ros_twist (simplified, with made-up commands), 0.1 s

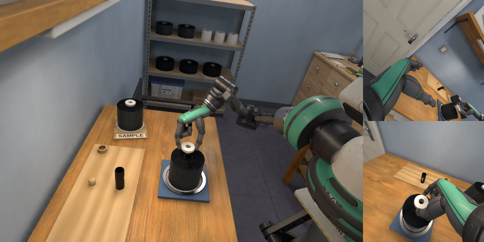R 453 -260 161, 9 44 -90, 98 -18 1, 24, tips 15 20 125, 16 72 125, 6 45 63, -10 43 56, -22 42 51. L 418 304 268, 26 -96 -11, -96 -27 9, 96, tips 15 12 123, 21 -106 124, 4 -106 125, -13 -107 122, -28 -104 102. Base. Camera 663 275 639, -26 -79 -56, -97 23 12

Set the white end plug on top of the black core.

right_twist: {linear: {x: -0.007, y: 0.005, z: -0.016}, angular: {x: 0.00, y: 0.00, z: 0.00}}
right_gripper: {position: 0.008}
right_thumb: {thumb_x: 0.000, thumb_y: 0.000, thumb_z: 0.000}
right_index: {index_x: 0.000, index_y: 0.000, index_z: 0.000}
right_middle: {middle_x: 0.000, middle_y: 0.000, middle_z: 0.000}
right_ring: {ring_x: 0.000, ring_y: 0.000, ring_z: 0.000}
right_little: {little_x: 0.000, little_y: 0.000, little_z: 0.000}
left_twist: {linear: {x: 0.000, y: 0.000, z: 0.000}, angular: {x: 0.00, y: 0.00, z: 0.00}}
left_gripper: {position: 0.096}
left_thumb: {thumb_x: 0.000, thumb_y: 0.000, thumb_z: 0.000}
left_index: {index_x: 0.000, index_y: 0.000, index_z: 0.000}
left_middle: {middle_x: 0.000, middle_y: 0.000, middle_z: 0.000}
left_ring: {ring_x: 0.000, ring_y: 0.000, ring_z: 0.000}
left_little: {little_x: 0.000, little_y: 0.000, little_z: 0.000}
cmd_vel: {linear: {x: 0.000, y: 0.000}, angular: {z: 0.00}}
